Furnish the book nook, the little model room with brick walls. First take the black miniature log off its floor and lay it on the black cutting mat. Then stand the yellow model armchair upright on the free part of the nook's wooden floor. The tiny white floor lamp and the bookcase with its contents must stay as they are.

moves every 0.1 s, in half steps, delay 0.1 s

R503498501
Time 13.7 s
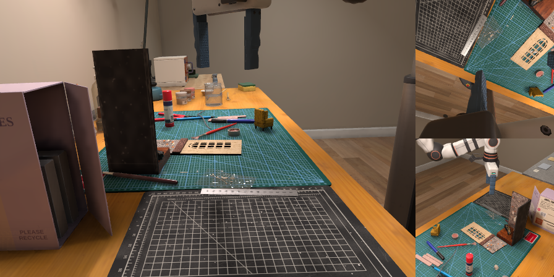C519 R517511367500600500429500570096e571475402

R503504501
R502516499e500518500
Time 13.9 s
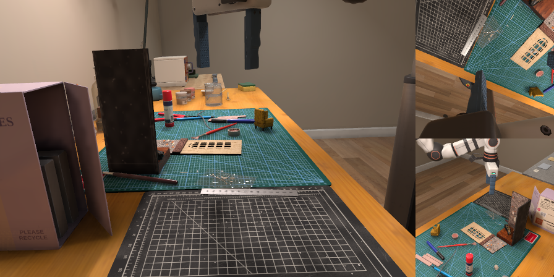C519 R517512367500600500429500570096e571476402

R502532499e500536500
R502544499e500544500
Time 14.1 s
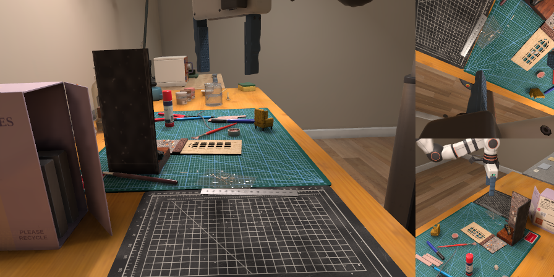C519 R517516367500600500429500570096e571479402

R502552499e502544503
R503548501e501542502
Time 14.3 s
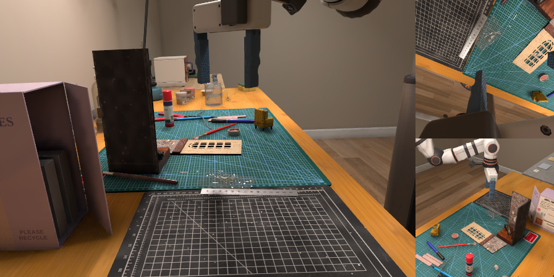C519 R517521367500600500429500570096e571484402

R503538501e500540500
R503536501e500540500
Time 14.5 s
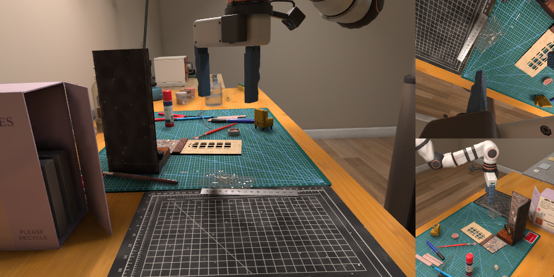C519 R517526367500600500429500570096e571489402

R502534499e500540500
R502524499e498536497
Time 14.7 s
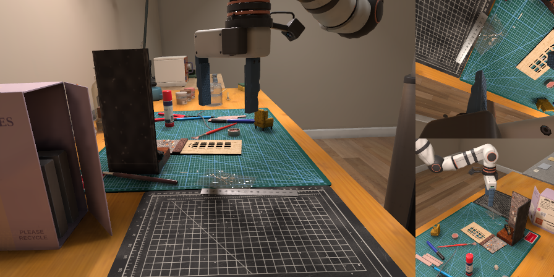C519 R517530367500600500429500570096e571493402

hold
hold
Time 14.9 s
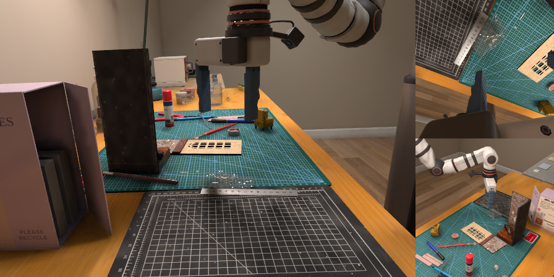C519 R517531367500600500429500570096e571496402

hold
hold
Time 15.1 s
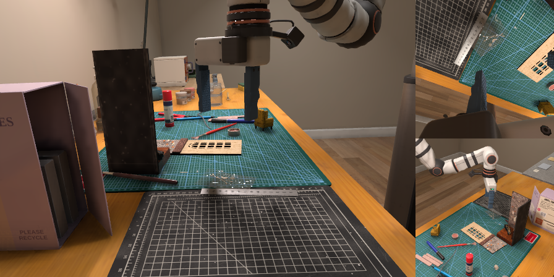C519 R517531367500600500429500570096e571495402

hold
R491500505498508504500
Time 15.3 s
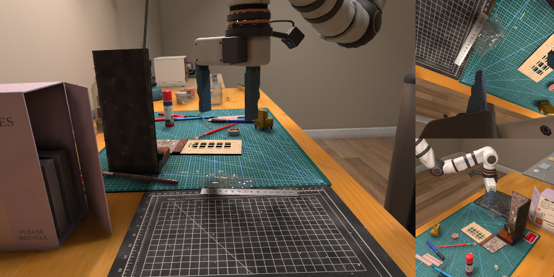C519 R517531367500600500429500570096e571495402

R480500509496516509500
R472500512493524511500
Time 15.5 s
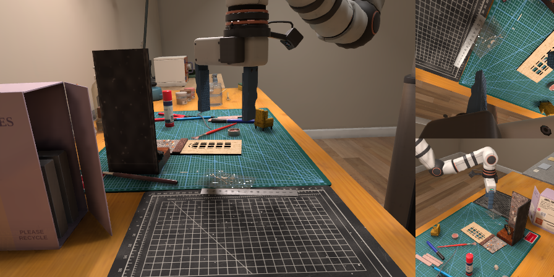C519 R514531368497600499433499575096e571496403

R467502515492528514500
R464502517490528515500
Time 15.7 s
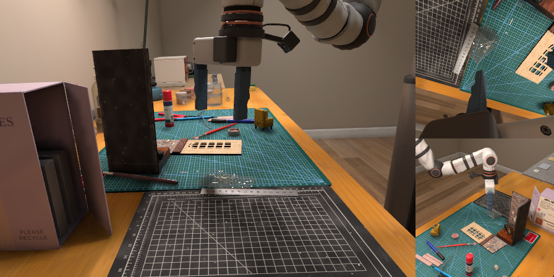C519 R510532370492600496442499581096e570497406

R461500516490530515500
R461500516492530514500
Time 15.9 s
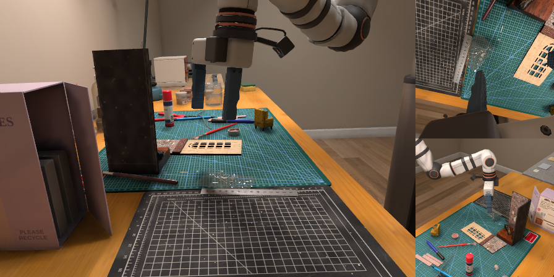C519 R506532372486599493452499588096e569497409

R461498516493528516500
R464498517491528517500
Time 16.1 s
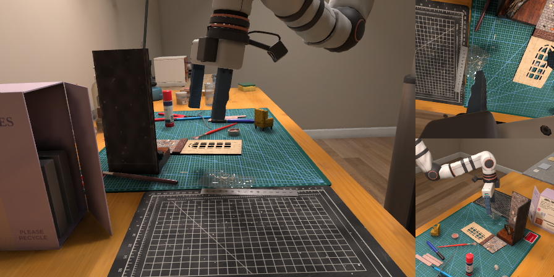C519 R501532373480598493462499592096e568498411

R464500517490530515500
R462500518492530514500
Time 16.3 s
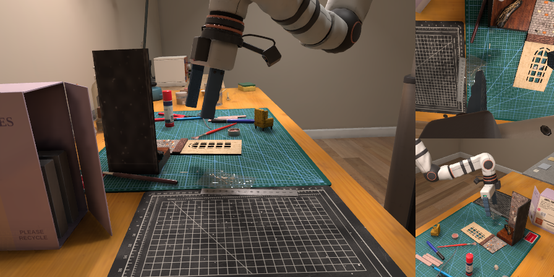C519 R497532375473596492473501596096e567498414

R462500518493530516500
R465498519493528516500
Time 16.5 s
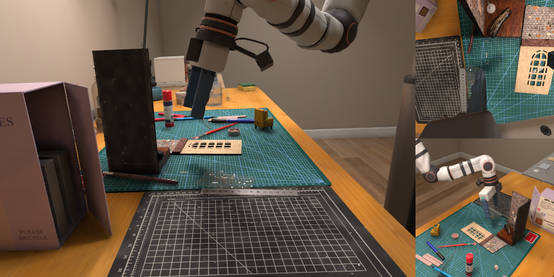C519 R492532377467594492484502599096e566498415

R468498517492526514500
R473498514493522511500
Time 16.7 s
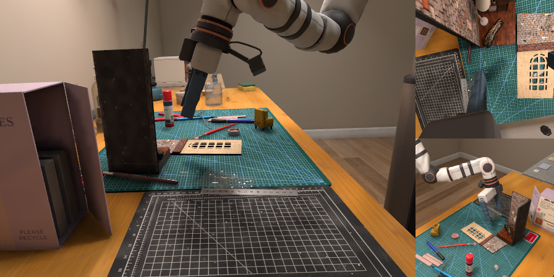C519 R488532379462592493494505600096e566498417

R481500511496516509500
R493500504
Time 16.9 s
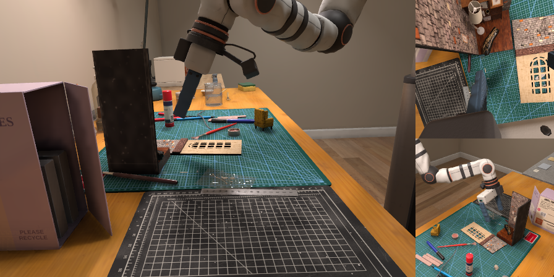C519 R486532381458591494501507600096e565498417

R500498500
hold
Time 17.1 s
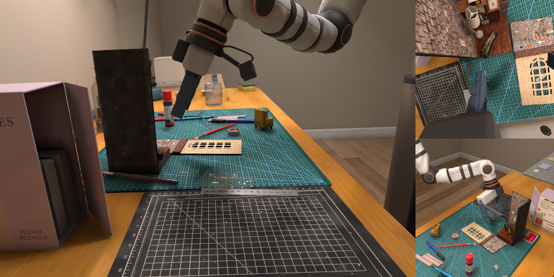C519 R486532381458590494501507600096e565498417

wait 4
R504498500
hold
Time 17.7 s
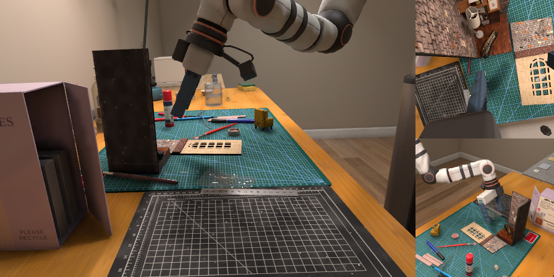C519 R486532381458590494501507600096e565498417

hold
hold
R490510499499504510460
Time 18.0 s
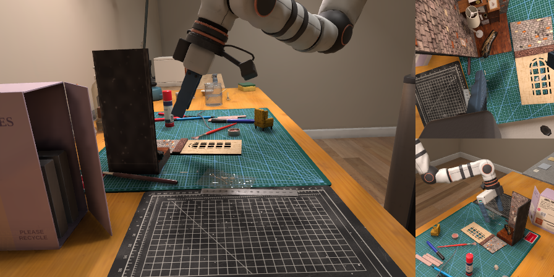C519 R486532381458590494501507600096e565498417

R476520498498508520460
R467526499497512527460
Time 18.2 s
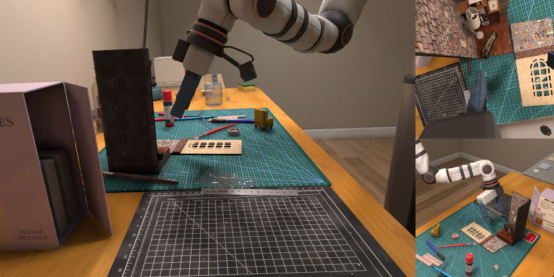C519 R484534381453588495503507600083e567499417

R461530500498516532467
R461530500499516533500
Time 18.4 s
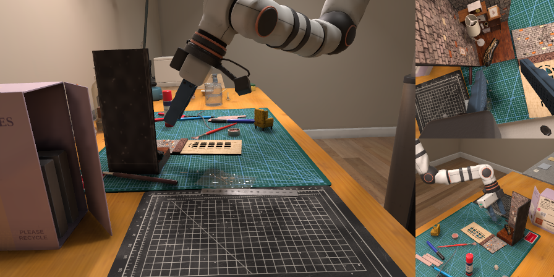C519 R480537381444583497507509599048e568499416

R464528498498512532500
R466530497498508524500
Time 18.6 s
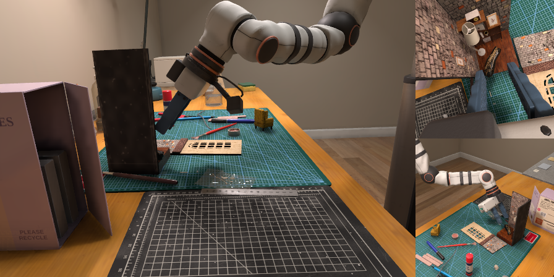C519 R475540381434576500511510599037e568499415

R467532499498506515500
R472530500
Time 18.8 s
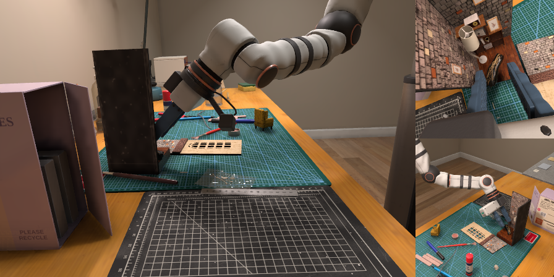C519 R471544380429570501513512598037e567498413

R478524502501500502500
R488512507505500501500
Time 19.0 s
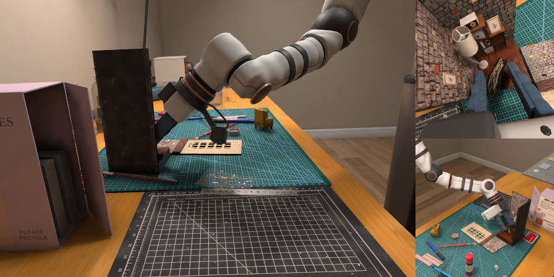C519 R468547380428569501514512598037e564496412

R499502514510500501500
R504498514511500498500
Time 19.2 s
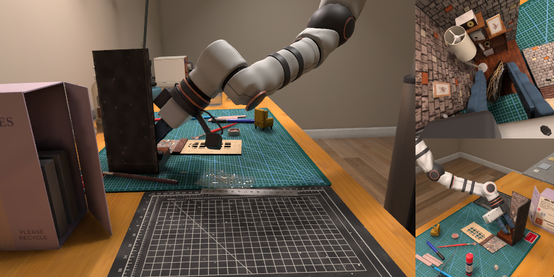C519 R467549381428569503514510599037e564496412

R504500511511500498500
R504504502509500499500
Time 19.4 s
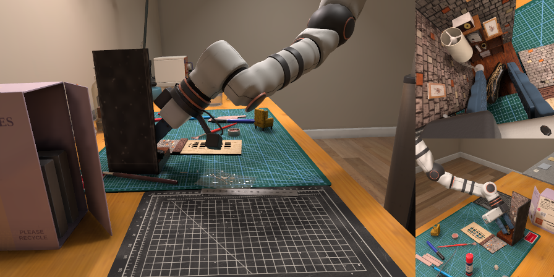C519 R467548383428569506514506599037e563495411

R506508494509500499500
R506506494
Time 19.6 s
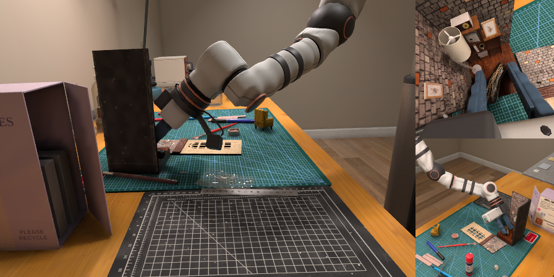C519 R467549383428569508514502599037e563495410

hold
hold
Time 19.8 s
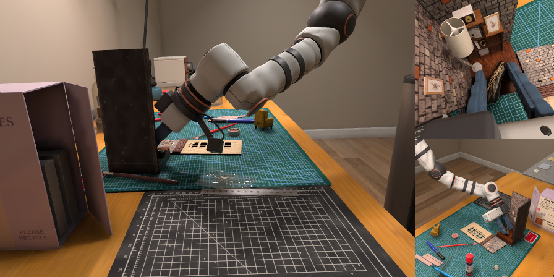C519 R468550382428569510514500599037e563495409

R503498501500500500475
hold
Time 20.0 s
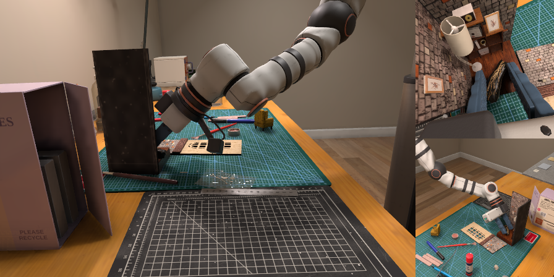C519 R468550382429569510514500599037e563495409

hold
hold
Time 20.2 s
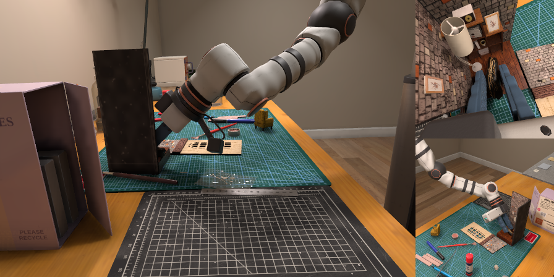C519 R468550382429569510514500599023e563495409

hold
hold
R505480501
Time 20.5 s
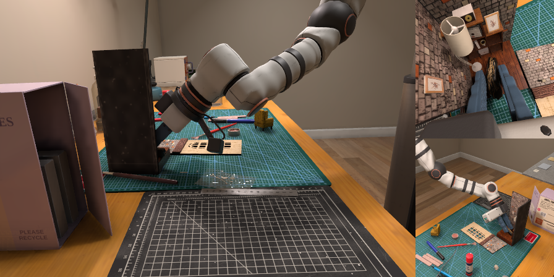C519 R468550382429569510514500599023e563495409

R512460505
R521454504
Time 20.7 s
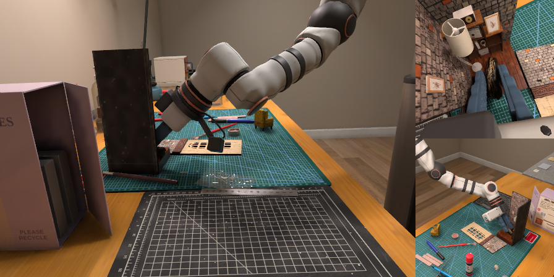C519 R468547383429569509513500599023e565496411

R530456503
R541462503
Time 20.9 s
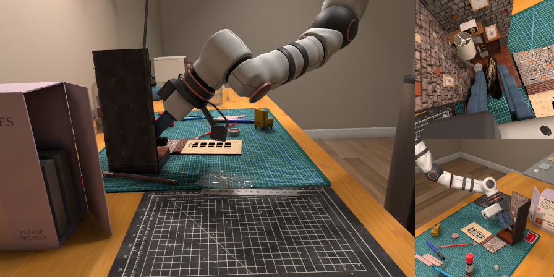C519 R471542383429569509513501599023e568498413

R548468502
R544474500
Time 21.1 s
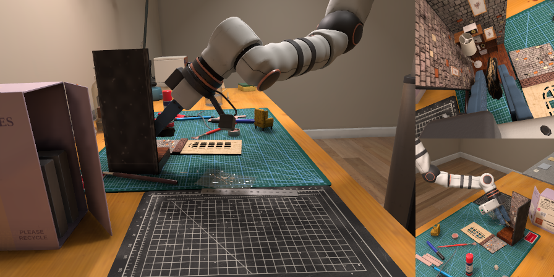C519 R476538383429569509513500599023e572500415

R537480499
R521488499
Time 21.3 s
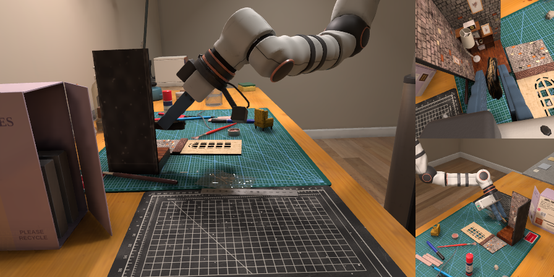C519 R480536383429569509513500599023e575502416

R507496500
hold
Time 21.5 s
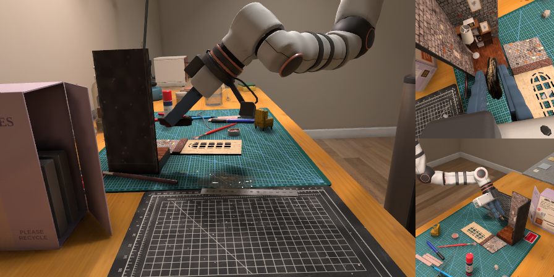C519 R482535383429569509514500599023e576502416

hold
R512500493500490500500
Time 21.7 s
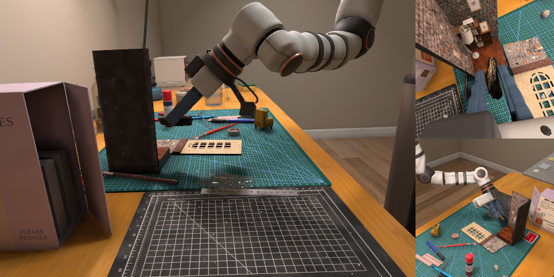C519 R482535384429569510514500599023e576502416

R523500484500478500500
R533502481500470500500
